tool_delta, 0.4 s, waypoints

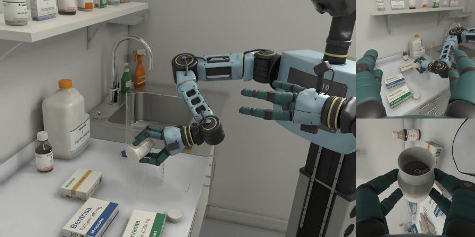R -78 511 965, -93 36 6, 36 93 -3, 41, tips 19 -28 131, 19 29 131, -19 29 131, -19 -28 131. L 196 240 716, -75 7 66, 66 6 75, 112, tips 19 66 131, 19 -66 131, -19 -66 131, -19 66 131. Camera 666, 3 39 92, 100 -7 0

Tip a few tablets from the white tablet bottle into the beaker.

R505498503499501531485t500510498i500483495m500483496r500516496 L500500500500500500500
